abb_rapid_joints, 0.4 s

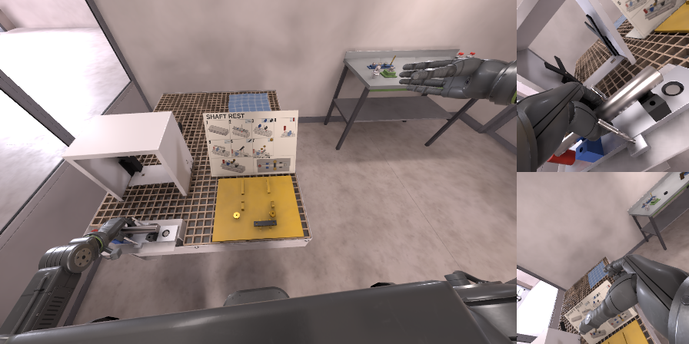R joints -1 67 42 123 -92 64 -85, 457 -344 1454, 48 85 -21, 82 -52 -24, 81, tips 13 -10 103, 18 89 104, 3 90 105, -11 90 102, -24 88 86. L joints -32 39 19 111 45 -41 -2, 384 422 984, 14 -1 -99, -99 0 -14, 7, tips 12 -28 104, 20 -48 104, 5 -48 104, -8 -37 47, -18 -35 43. Torso joints 936. Base. Camera 128 -7 1599, 61 -6 -79, -10 -99 0
T_ROB_R: MoveAbsJ [-0.8,67.1,41.8,123.1,-91.6,64.0,-84.9], vmax, fine, tool0;
T_ROB_R: g_MoveTo 80.6;
T_ROB_R: Set_thumb [12.5,-10.4,103.3];
T_ROB_R: Set_index [17.8,89.0,104.3];
T_ROB_R: Set_middle [3.3,89.6,105.3];
T_ROB_R: Set_ring [-10.6,89.9,102.2];
T_ROB_R: Set_little [-23.7,87.8,85.8];
T_ROB_L: MoveAbsJ [-31.6,39.1,19.5,110.7,45.1,-41.1,-2.0], vmax, fine, tool0;
T_ROB_L: g_MoveTo 7.4;
T_ROB_L: Set_thumb [12.1,-27.9,103.8];
T_ROB_L: Set_index [19.5,-48.0,104.4];
T_ROB_L: Set_middle [5.2,-47.6,104.0];
T_ROB_L: Set_ring [-8.2,-36.6,46.9];
T_ROB_L: Set_little [-18.3,-34.7,42.5];
Set_torso [936.1];
Set_base [0.0,0.0,0.0];

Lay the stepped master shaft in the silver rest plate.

T_ROB_R: MoveAbsJ [-0.8,67.0,41.8,123.1,-91.6,64.0,-84.9], vmax, fine, tool0;
T_ROB_L: MoveAbsJ [-31.2,39.6,18.8,108.6,46.4,-39.6,-3.3], vmax, fine, tool0;
T_ROB_L: g_MoveTo 0.0;
T_ROB_L: Set_thumb [14.2,-43.7,98.8];
T_ROB_L: Set_index [17.3,-37.0,100.4];
T_ROB_L: Set_middle [5.2,-44.6,103.0];
T_ROB_L: Set_ring [-8.3,-36.4,46.9];
T_ROB_L: Set_little [-18.0,-34.8,42.6];
